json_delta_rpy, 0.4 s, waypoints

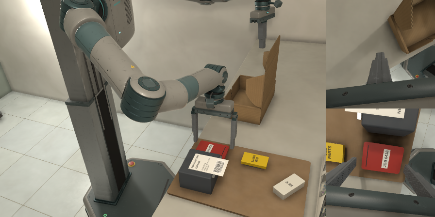R 522 -251 58, 0 -14 -99, -99 15 -2, 128. L 661 312 195, 6 -12 -99, -52 -85 7, 0. Base. Camera 678 -1174 843, -29 78 -55, 96 28 -10

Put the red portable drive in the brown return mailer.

{"right": {"position": {"x": 0.2, "y": 1.0, "z": -23.6}, "rotation": {"roll": 0.1, "pitch": -0.1, "yaw": 0.0}}, "left": {"position": {"x": 0.2, "y": -0.2, "z": -0.1}}}
